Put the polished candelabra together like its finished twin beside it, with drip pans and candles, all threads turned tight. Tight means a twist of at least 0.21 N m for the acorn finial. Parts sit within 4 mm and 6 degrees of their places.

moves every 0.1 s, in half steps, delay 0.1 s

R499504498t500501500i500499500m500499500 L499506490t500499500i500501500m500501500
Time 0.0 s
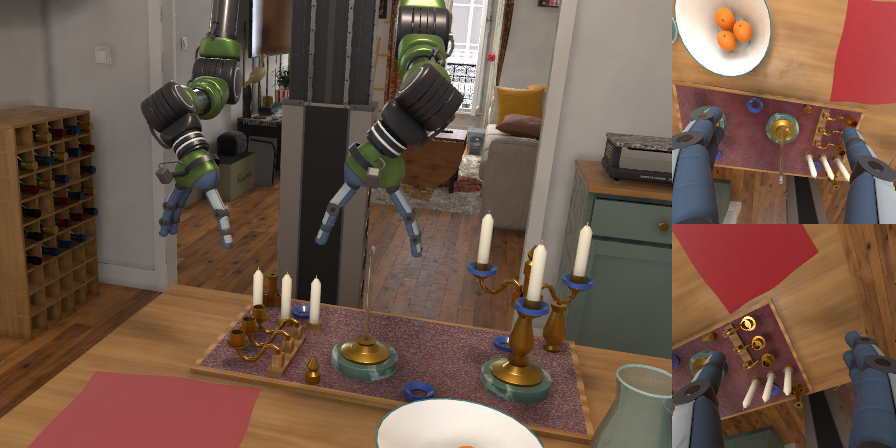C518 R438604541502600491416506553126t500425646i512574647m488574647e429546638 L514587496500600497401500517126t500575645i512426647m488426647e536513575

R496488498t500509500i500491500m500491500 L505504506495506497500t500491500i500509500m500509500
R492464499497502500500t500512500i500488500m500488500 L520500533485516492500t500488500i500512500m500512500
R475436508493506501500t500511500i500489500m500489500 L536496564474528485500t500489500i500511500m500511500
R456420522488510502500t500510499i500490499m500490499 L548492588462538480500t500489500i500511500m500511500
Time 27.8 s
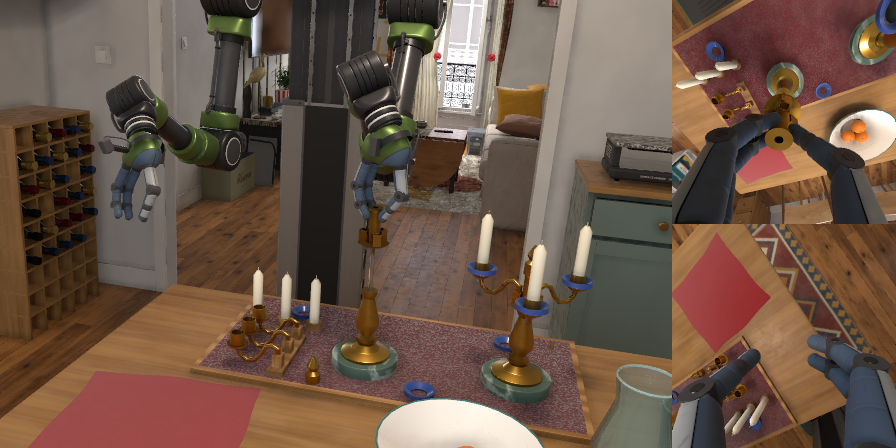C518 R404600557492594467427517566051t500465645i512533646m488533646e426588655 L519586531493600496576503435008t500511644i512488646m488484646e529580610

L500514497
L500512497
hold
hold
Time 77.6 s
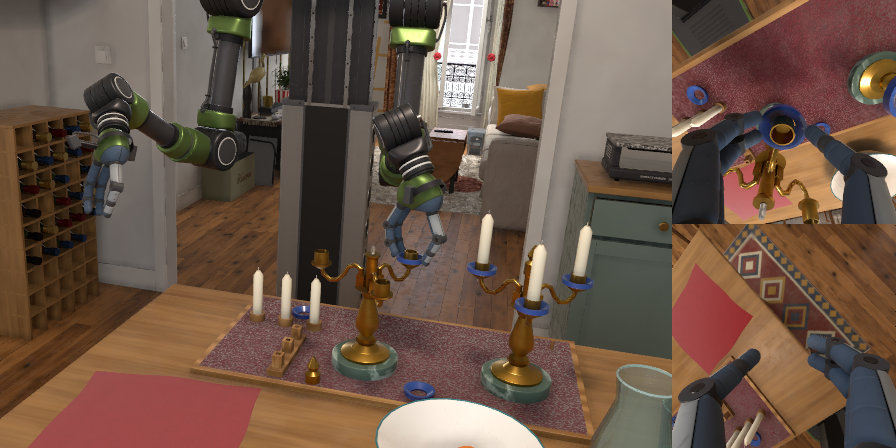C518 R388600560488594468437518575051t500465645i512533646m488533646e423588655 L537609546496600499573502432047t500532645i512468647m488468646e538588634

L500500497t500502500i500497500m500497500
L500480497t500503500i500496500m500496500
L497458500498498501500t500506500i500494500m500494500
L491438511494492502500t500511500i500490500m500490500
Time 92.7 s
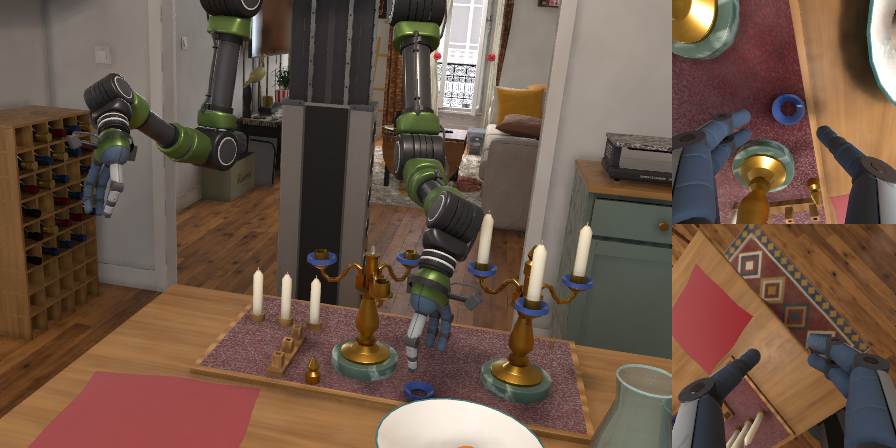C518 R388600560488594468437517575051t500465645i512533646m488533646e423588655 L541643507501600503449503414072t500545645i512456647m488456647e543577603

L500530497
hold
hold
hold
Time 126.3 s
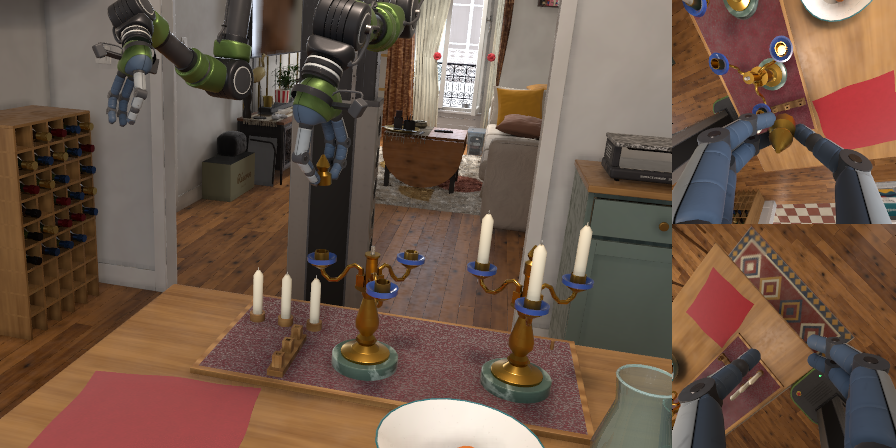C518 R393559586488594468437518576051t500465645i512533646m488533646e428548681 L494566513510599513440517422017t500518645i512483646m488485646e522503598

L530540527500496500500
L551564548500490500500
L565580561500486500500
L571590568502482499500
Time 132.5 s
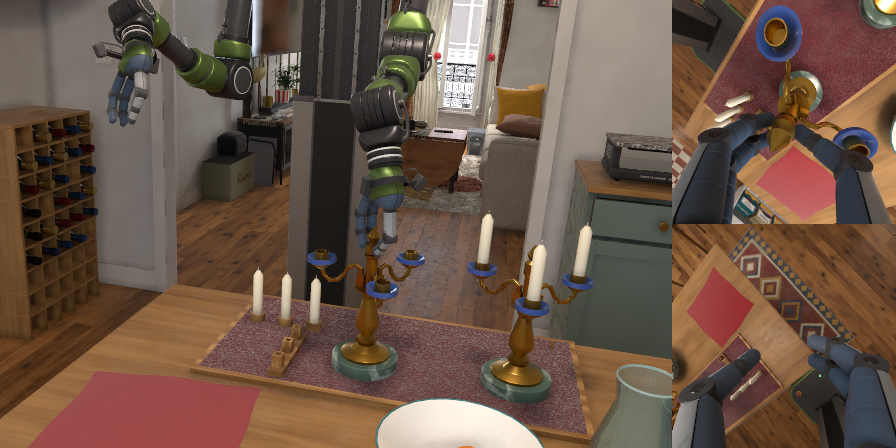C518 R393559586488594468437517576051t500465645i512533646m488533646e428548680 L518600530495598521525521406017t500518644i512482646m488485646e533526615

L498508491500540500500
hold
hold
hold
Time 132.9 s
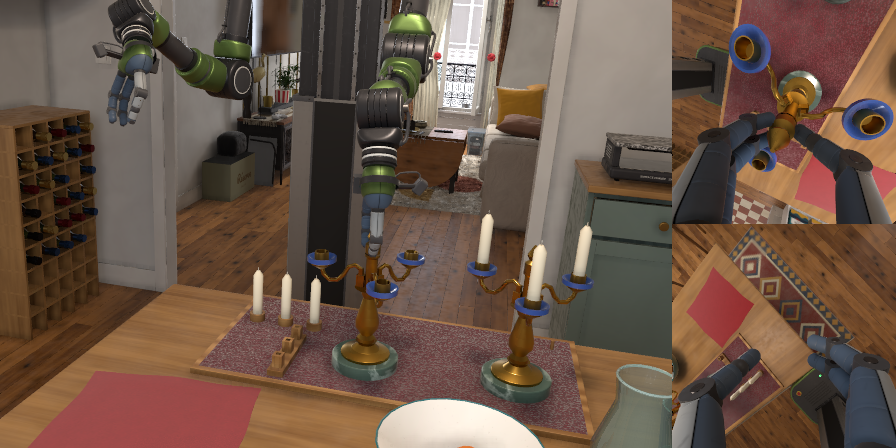C518 R393559586488594468437518576051t500465645i512533646m488533646e428548680 L517601530501598521501521402017t500518644i512482646m488485646e533526615

hold
L499508493t500495499i500508497m500506498
L499508493503502500500t500501500i500501500m500501500
Lt500502500i500499500m500499500
L500508494503496500500t500503500i500498500m500498500
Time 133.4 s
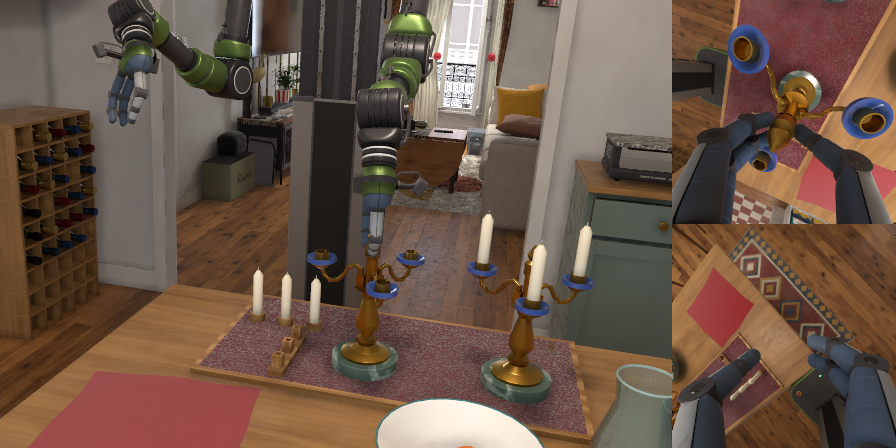C518 R393559586488594468437518576051t500465645i512533646m488533646e428548680 L517601530501598521500521402020t500519644i512481647m488483647e533526615

L502506493500476500500t500503500i500497500m500496500
L502506493498450501500t500506501i500495500m500492500
L503504495498416501500i500495500m500491500
L505504496500386500500i500497500m500494500
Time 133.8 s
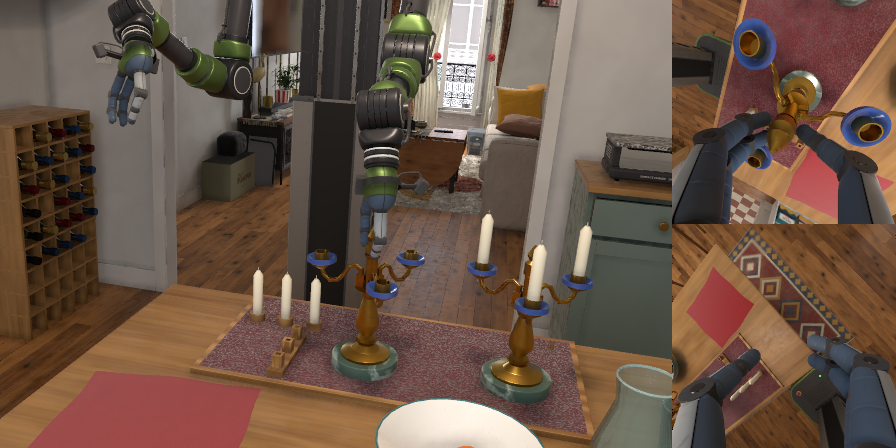C518 R393559586488594468437517576051t500465645i512533646m488533646e428548680 L518601531495598520523521405031t500524645i512476647m488477647e533526615

L505504496499368498500m500498500
L505506493499358498500
L504506492497356497500t500501500
L504506492499356498500
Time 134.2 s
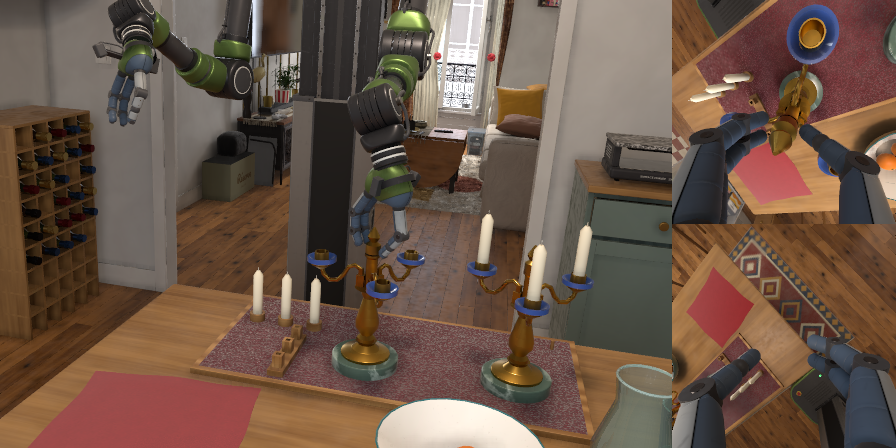C518 R393559586488594468437518576051t500465645i512533646m488533646e428548680 L518601531482598511582521447034t500526645i512475647m488474647e531523612

L501508492499356498500
L499508493502356499500
L499508493502356499500
L499506493502356499500
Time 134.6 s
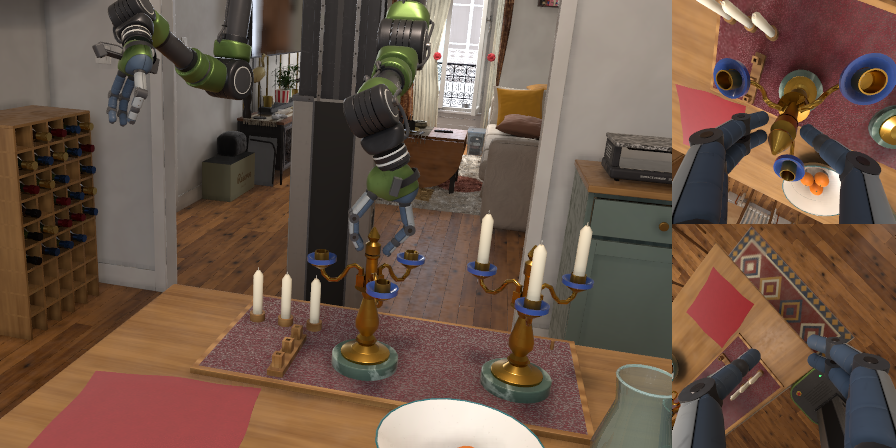C518 R393559586488594468437518576051t500465645i512533646m488533646e428548680 L518601531479598496597521514034t500526645i512475647m488474647e530519608

L498508491500356500500
L498508491500356500500
L498510491501356502500
L497508490501356502500
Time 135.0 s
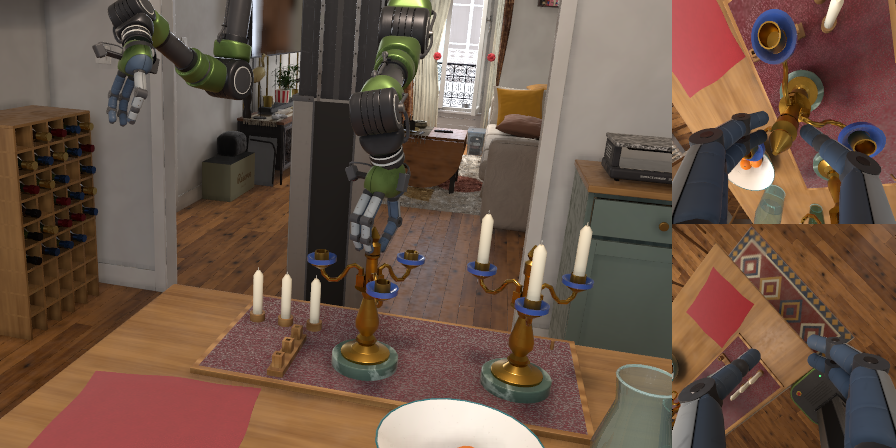C518 R393559586488594468437518576051t500465645i512533646m488533646e428548681 L518600531490597480547522585034t500526645i512475647m488474647e531512602

L494510490504356502500
L494510490504356502500
L495508488504356502500
L495508488503356503500
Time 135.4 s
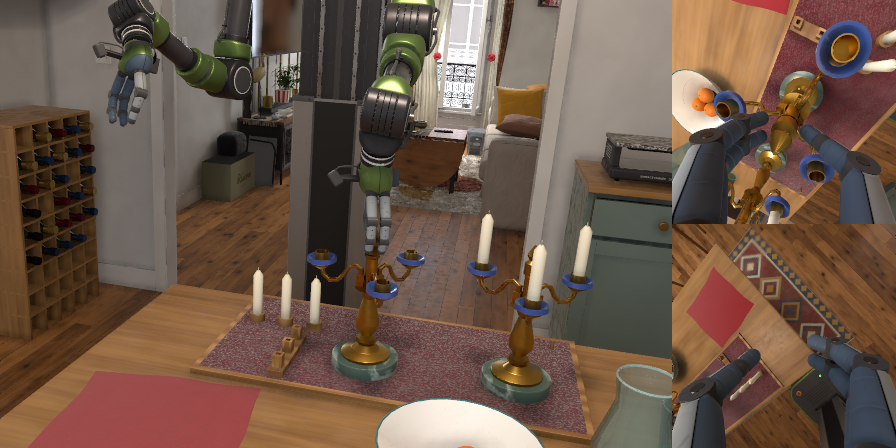C518 R393559586488594468437518576051t500465645i512533646m488533646e428548681 L518600531506598479470522593034t500526645i512475647m488474647e533512602

L495508488503356503500
L494508490503356503500
L495508488503356503500
L497506490501356502500
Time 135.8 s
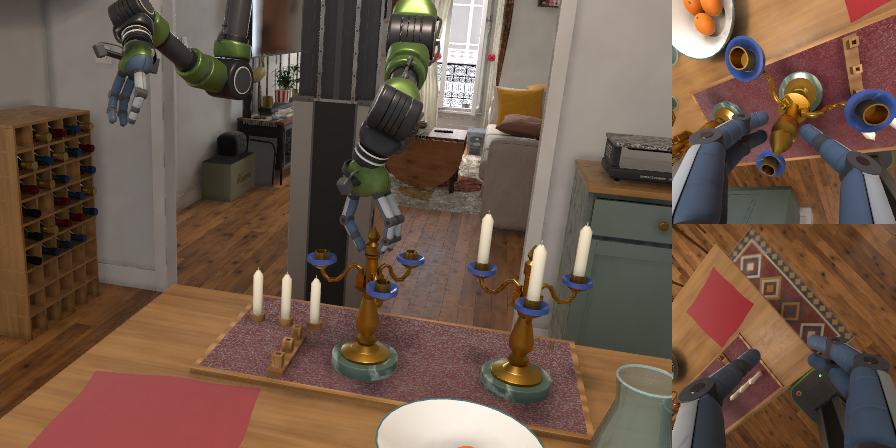C518 R393559586488594468437517576051t500465645i512533646m488533646e428548681 L517600531518598491412521542035t500526645i512475647m488474647e535518606

L498506491501356502500
L498506491501356502500
L499506490500356503500
L499506490498356501500
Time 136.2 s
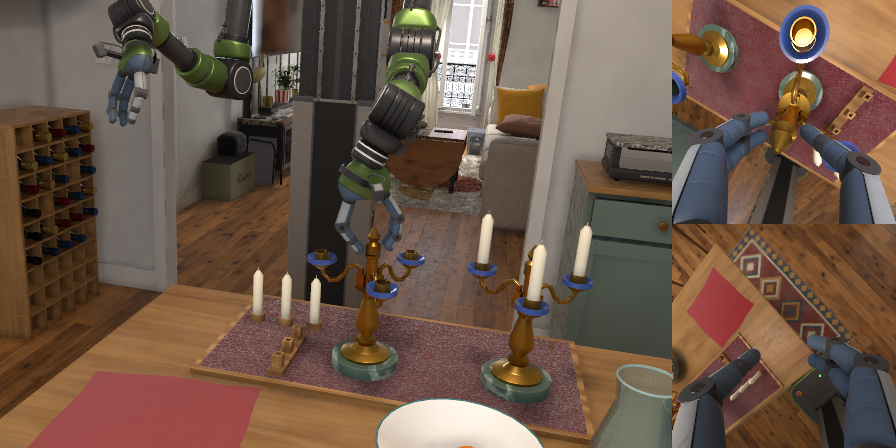C518 R393559586488594468437517576051t500465645i512533646m488533646e428548680 L518600531519598508409521464035t500527645i512475647m488474647e536524612

L499506490498364501500
L498506488498380501500
L498506488498418501500
L498506491498454501500
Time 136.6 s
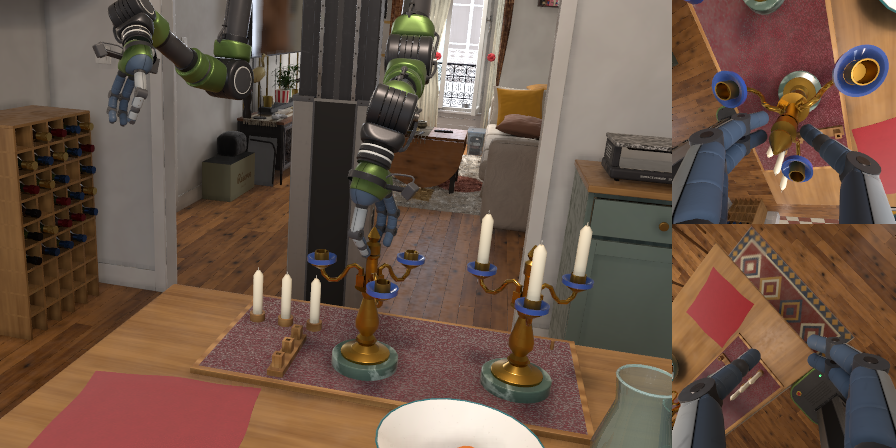C518 R393559586488594468437517576051t500465645i512533646m488533646e428548680 L518600530509598517452520414035t500526645i512475647m488474647e535527616

hold
hold
hold
hold
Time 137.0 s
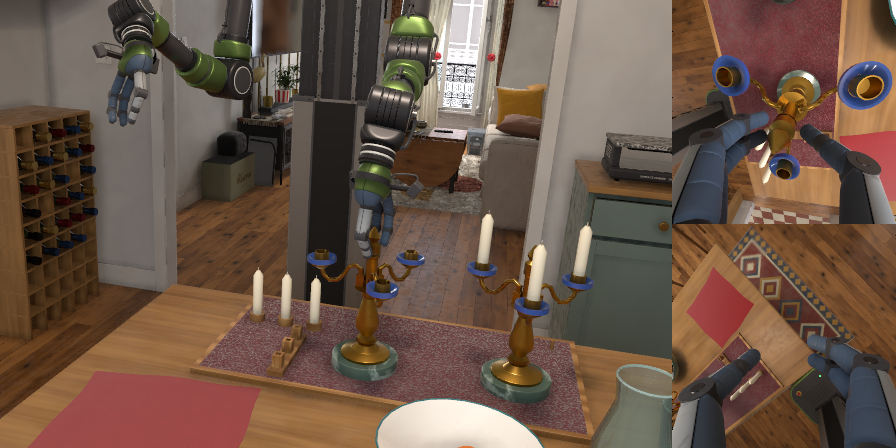C518 R393559586488594468437518576051t500465645i512533646m488533646e428548680 L518600530508598518460519411035t500526645i512475647m488474647e535527616

Lt500496500i500505500m500505500
hold
Lt500496500i500505500m500505500
Lt500496500i500505500m500506500
Lt500496500i500505500m500505500
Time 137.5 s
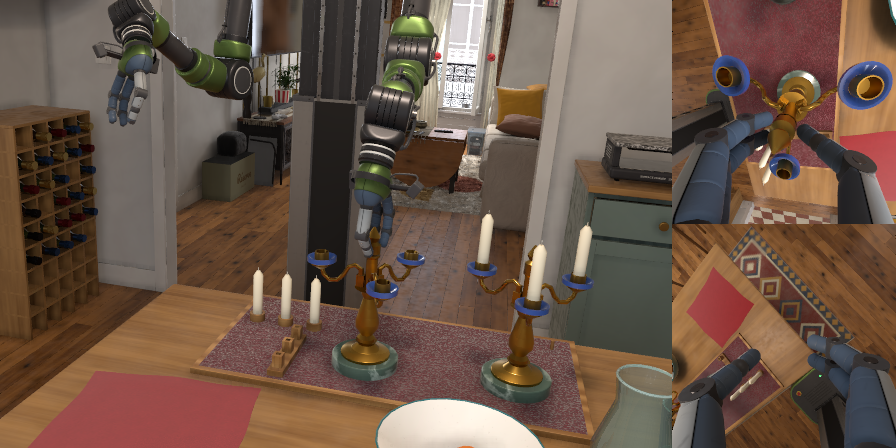C518 R393559586488594468437517576051t500465645i512533646m488533646e428548680 L518600530508598518459519411024t500522645i512480647m488480647e535527616

Lt500496500i500505500m500506500
Lt500498499i500502499m500503499
Lt500492497i500506497m500507497
Lt500486494i500511495m500511495
Lt500485494i500512496m500512495
L498506494502518499500t500485494
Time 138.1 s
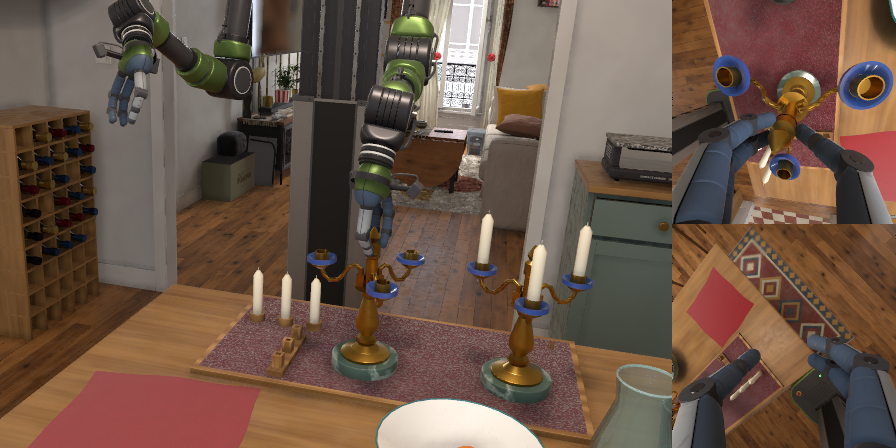C518 R393559586488594468437517576051t500465645i512533646m488533646e428548680 L518600531508598518459519411019t500519644i512483646m488483646e535527616

L498506494502548499500t500486495m500512496
L496506495502582499500i500512496
L496508495500610500500
L496508495500628500500
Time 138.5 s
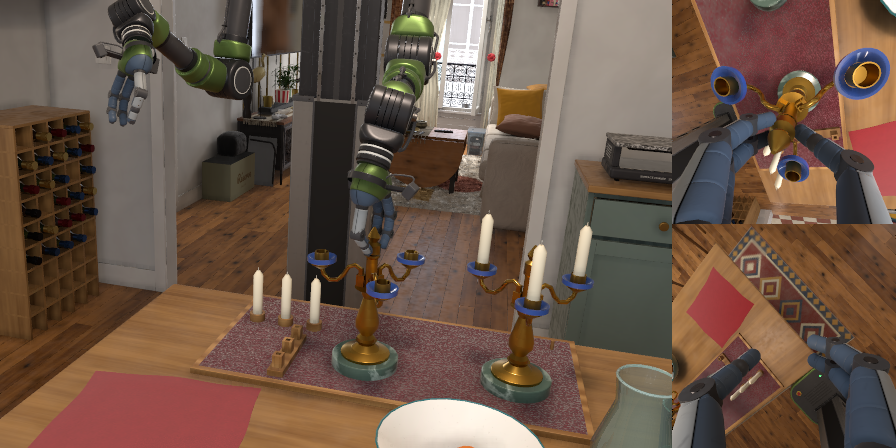C518 R393559586488594468437518576051t500465645i512533646m488533646e428548681 L517600531514598515436520426018t500519644i512483646m488483646e535526615

L497508497501638502500
L497508497501642502500
L499508496501644502500
L499510496501644502500
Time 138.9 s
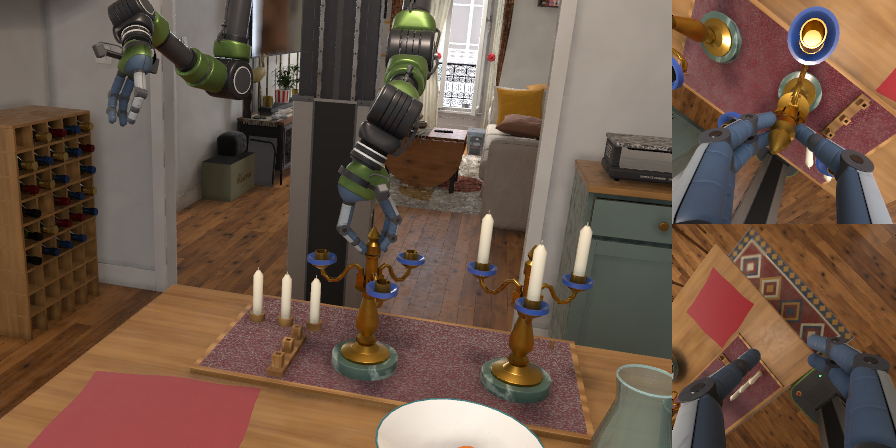C518 R393559586488594468437518576051t500465645i512533646m488533646e428548681 L517601531521598501403521491018t500519644i512483646m488484646e535522610

L500510494501642502500
L502510493503642500500
L502510490502642499500
L504510489502642499500
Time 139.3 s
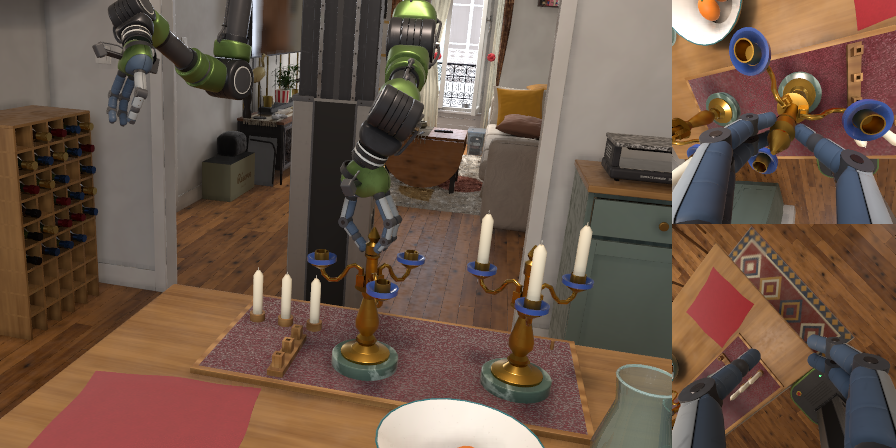C518 R393559586488594468437518576051t500465645i512533646m488533646e428548680 L517601531515598485426521564018t500519644i512483646m488484646e534515604

L504510489502642499500
L505510488500642497500
L504510486500642497500
L505510485502644496500
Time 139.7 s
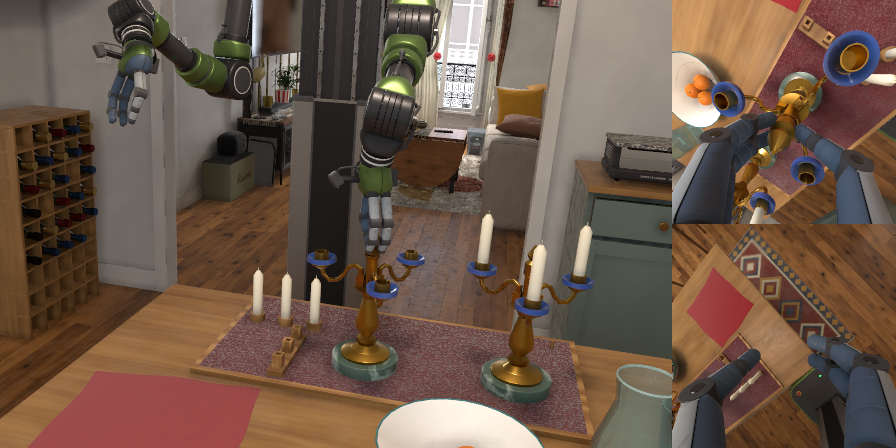C518 R393559586488594468437518576051t500465645i512533646m488533646e428548680 L518601532500598478495522597018t500519644i512483646m488484646e532511601

L504510483502644496500
L504510483500642494500
L503510482499642496500
L503508482499642496500
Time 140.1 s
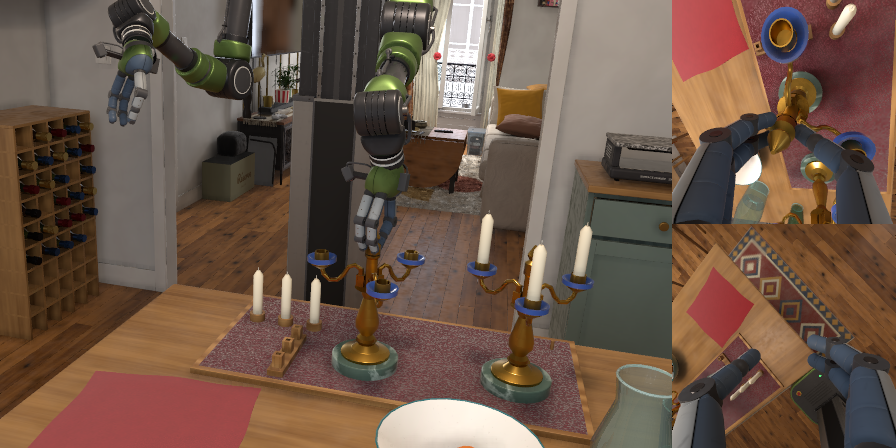C518 R393559586488594468437518576051t500465645i512533646m488533646e428548680 L518601532485598485567521571018t500519644i512483646m488484646e530512603

L501508483500644497500
L501508483500644497500
L500508484499642498500
L498506486497642497500
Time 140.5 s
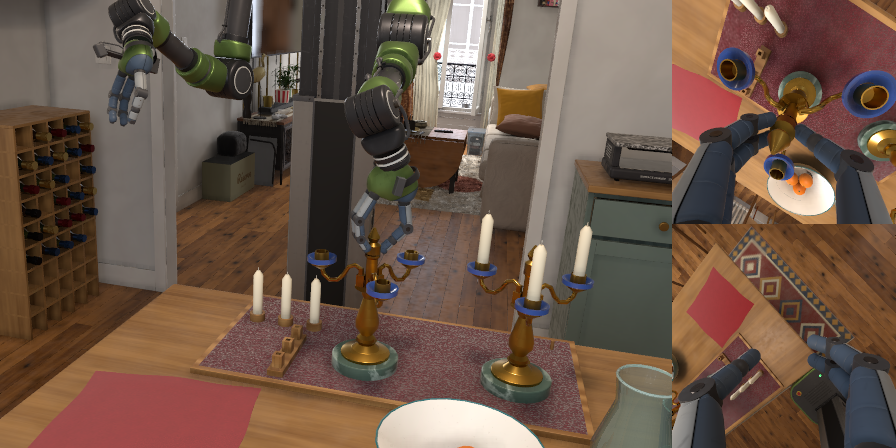C518 R393559586488594468437517576051t500465645i512533646m488533646e428548680 L518601531479598501598521501018t500519644i512483646m488484646e530519608

L497506487496642498500
L497506487497642500500
L495506488497642500500
L495506488499636498500
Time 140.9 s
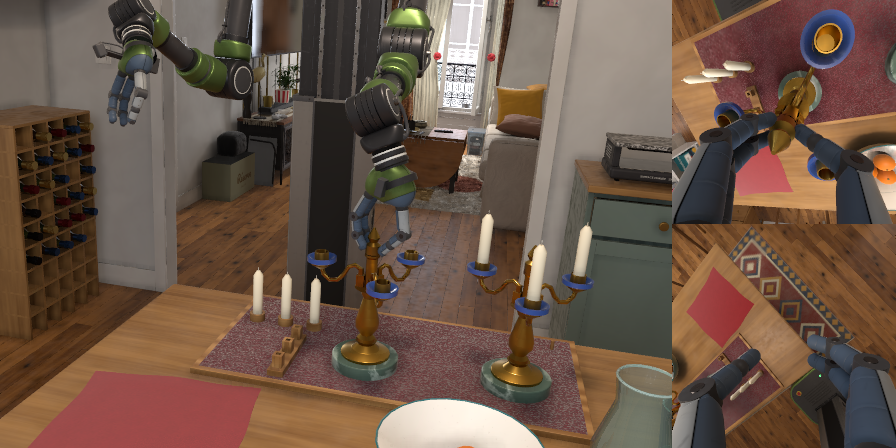C518 R393559586488594468437517576051t500465645i512533646m488533646e428548680 L518601531486598515568521430018t500519644i512483646m488484646e532525614

L495506491497622500500
L495506491498594501500
L498506491498556501500
hold
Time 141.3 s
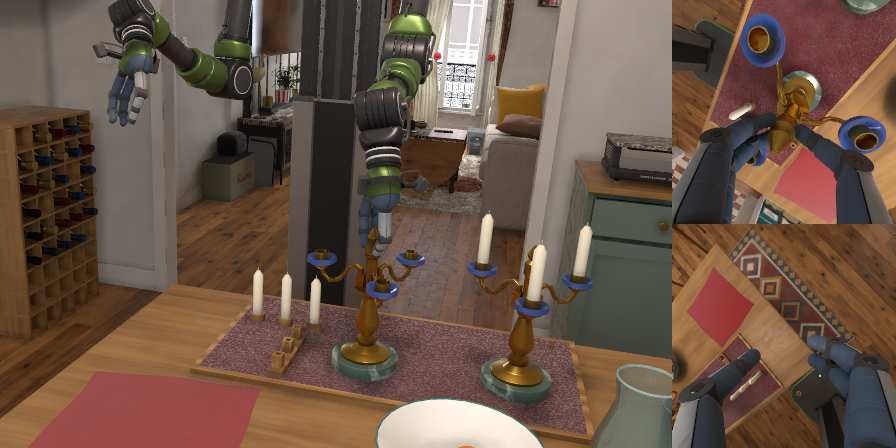C518 R393559586488594468437517576051t500465645i512533646m488533646e428548680 L518601531498598520513520403018t500519644i512483646m488484646e533527616

hold
hold
hold
Lt500490497i500509497m500509497
L499506493502502499500t500497499i500503499m500503499
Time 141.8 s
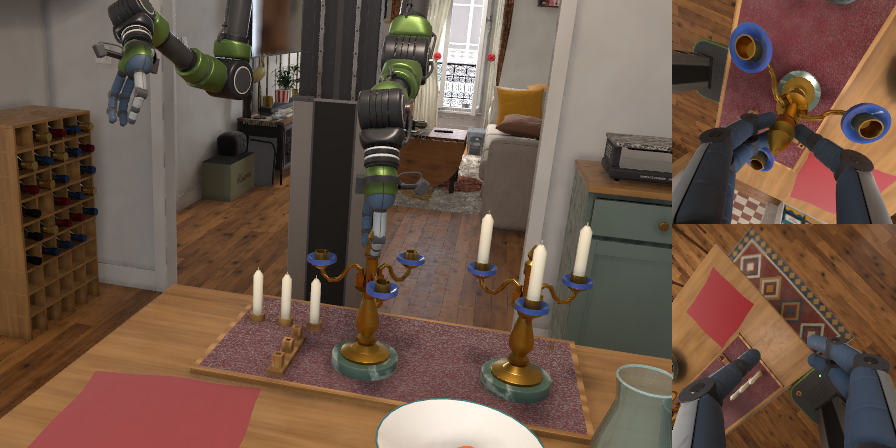C518 R393559586488594468437518576051t500465645i512533646m488533646e428548680 L518601530499598519506520402018t500519644i512483646m488483647e534527616

Lt500501500i500499500m500499500
L499506493500496500500t500502500i500498500m500498500
L499506493500476500500t500503500i500497500m500497500
L500506494501448502500t500504500i500497500m500496500
L500506494501410502500t500506501i500494500m500493500
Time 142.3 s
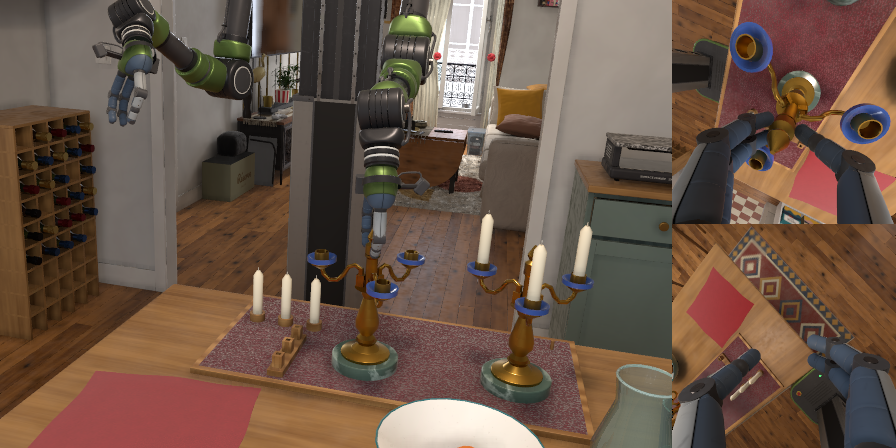C518 R393559586488594468437517576051t500465645i512533646m488533646e428548680 L518601530498598520512520403024t500521644i512480647m488480647e533527616

L502506496500380500500t500504501i500495500m500495500
L503506495499358498500
L505508493499350498500
L504508492499346498500
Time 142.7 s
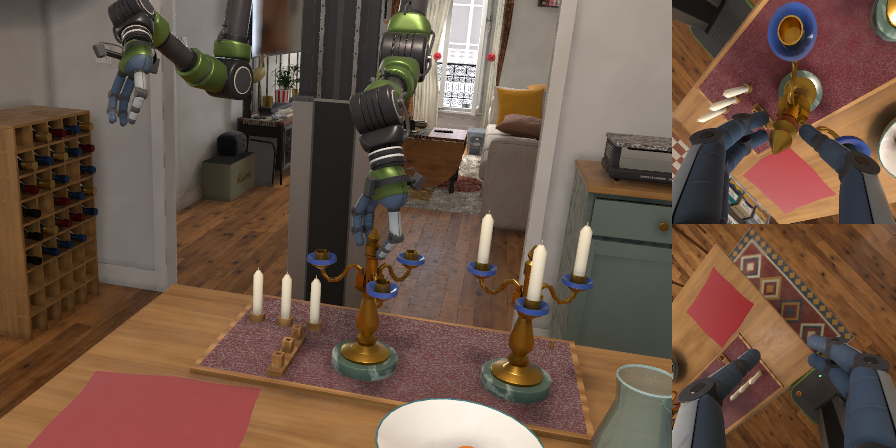C518 R393559586488594468437517576051t500465645i512533646m488533646e428548680 L518601531487598516562521424034t500526645i512475647m488475647e532525614

L502508490499346498500
L501508492502346499500
L499508493502346499500t500501500
L499508493502346499500
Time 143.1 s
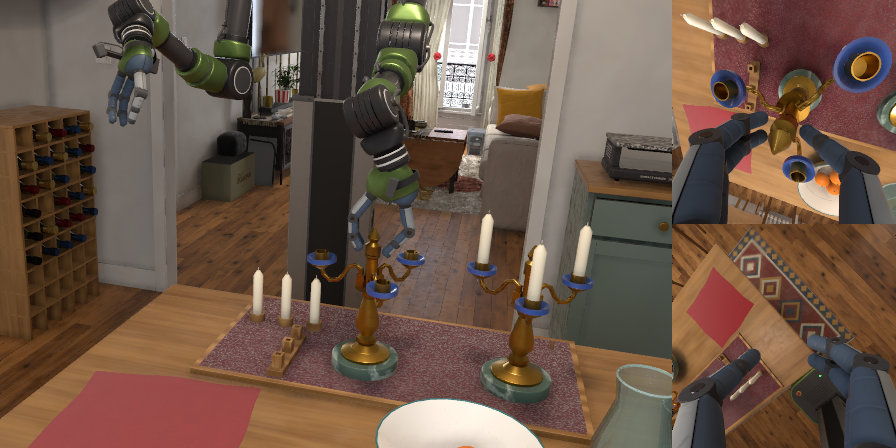C518 R393559586488594468437518576051t500465645i512533646m488533646e428548680 L518601531479598497597521509034t500526645i512474647m488475647e530517606

L498508491502346499500
L498508491500346500500
L497508490501346502500
L497510490501348502500
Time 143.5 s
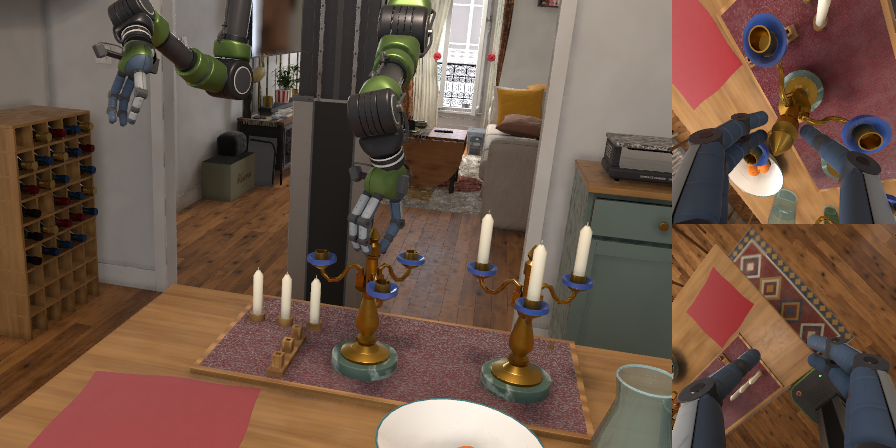C518 R393559586488594468437518576051t500465645i512533646m488533646e428548681 L518601531488598482556522580035t500527645i512474647m488475647e530511602

L495508488504348502500
L494510490504346502500
L494508487504346502500
L495510488503346503500
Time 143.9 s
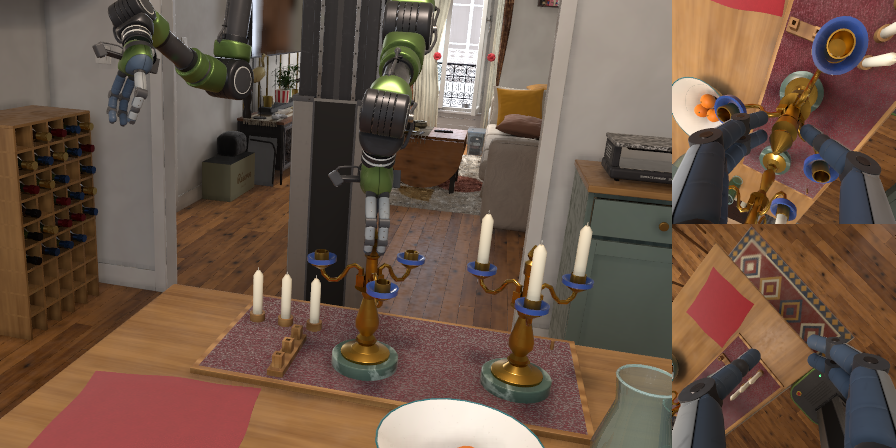C518 R393559586488594468437518576051t500465645i512533646m488533646e428548681 L518601531505598479475522594035t500527645i512474647m488475647e533512601

L494508487503346503500
L494508490503346503500
L494506490501346502500
L497506490501346502500
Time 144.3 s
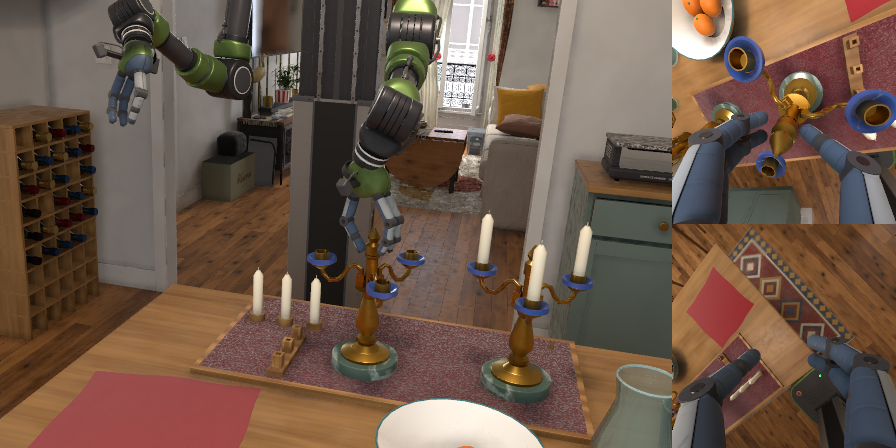C518 R393559586488594468437517576051t500465645i512533646m488533646e428548681 L517601531519598491411521541035t500527645i512474647m488475647e535518607

L498506491501346502500
L499506490500346503500
L499506490498348501500
L499506490498358501500
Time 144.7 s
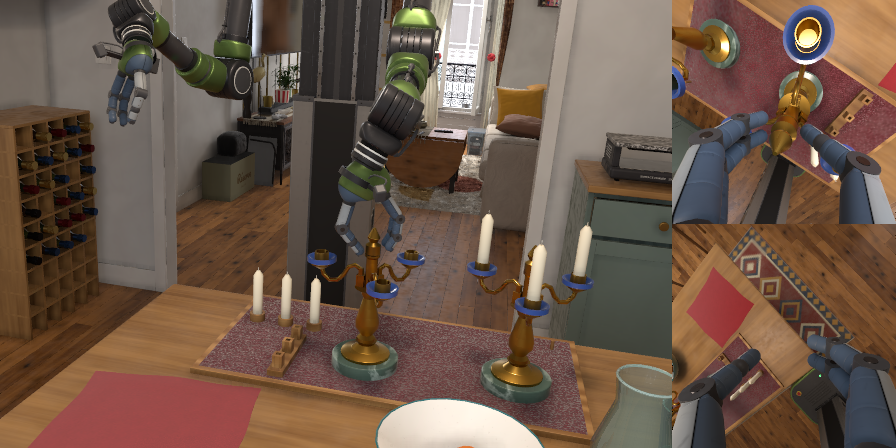C518 R393559586488594468437517576051t500465645i512533646m488533646e428548680 L518601531519598509411521459035t500527645i512474647m488475647e535525613

L498506488498372501500
L497506490498412501500
L497506490498452501500
hold
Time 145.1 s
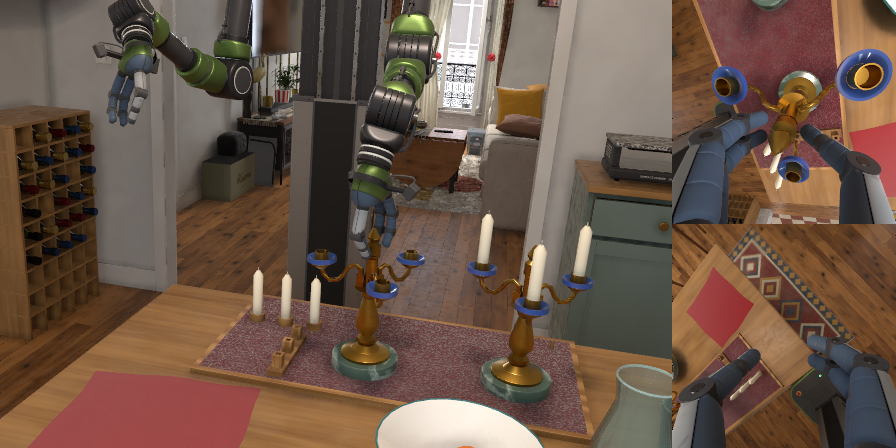C518 R393559586488594468437517576051t500465645i512533646m488533646e428548680 L518600530509598518455520413035t500527645i512474647m488475647e535527615

hold
hold
hold
Lt500495500i500505500m500506500
hold
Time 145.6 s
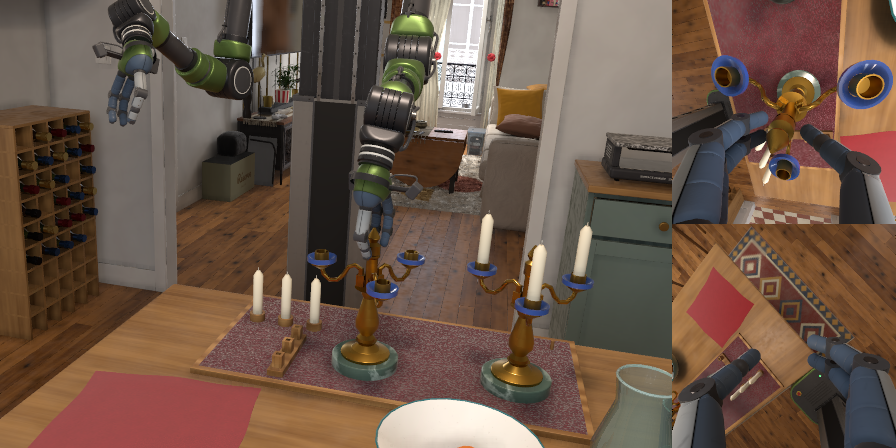C518 R393559586488594468437517576051t500465645i512533646m488533646e428548680 L517601530508598518459520411035t500527645i512474647m488475647e535527616

Lt500495500i500505500m500506500
Lt500495500i500505500m500506499
Lt500495500i500505500m500506499
Lt500495500i500505500m500501499
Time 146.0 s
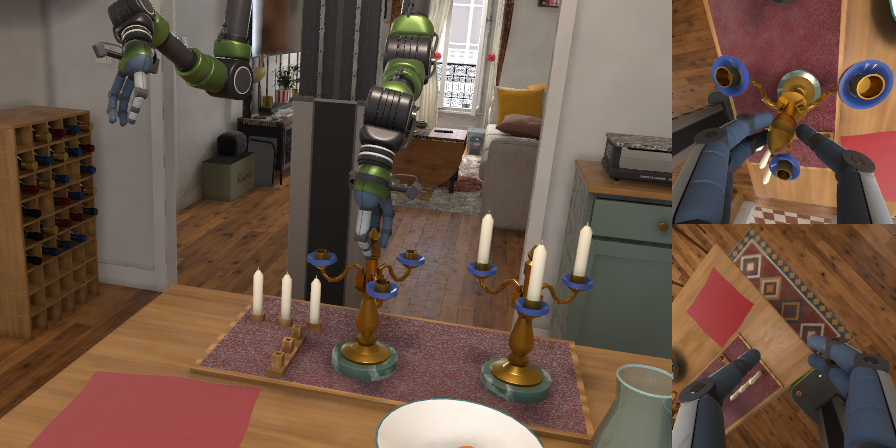C518 R393559586488594468437518576051t500465645i512533646m488533646e428548680 L517601530508598518459520411023t500520645i512480647m488481647e535527616

Lt500497499i500503499m500504499
Lt500491496i500507497m500509497
Lt500489495i500508496m500511496
Lt500490496i500508497
L498506494500516500500t500490496i500508497
L497506497500546500500m500511497
